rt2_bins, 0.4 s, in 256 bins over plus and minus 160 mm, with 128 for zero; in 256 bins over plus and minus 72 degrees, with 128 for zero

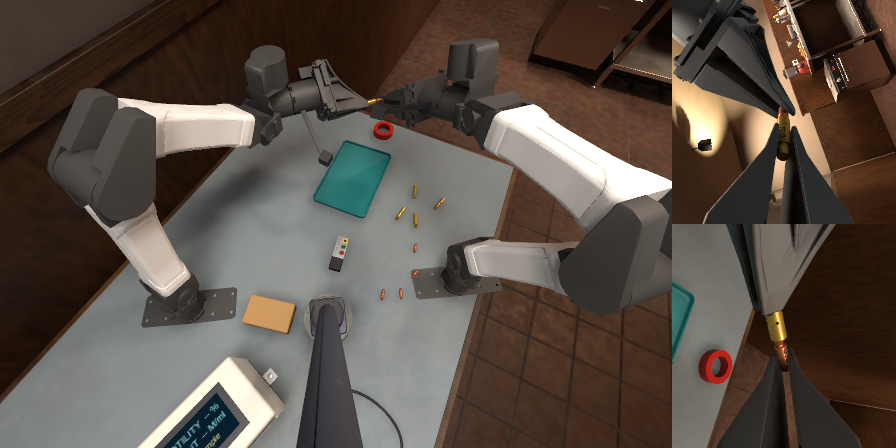R 401 -157 231, 82 36 -44, 43 13 89, 6. L 387 -111 229, 28 -96 -3, 53 18 -83, 9. Camera -96 -6 626, 47 -5 -88, -10 -99 0

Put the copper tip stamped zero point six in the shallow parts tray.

0 127 126 127 132 114 127 255 127 128 128 98 204 116 255
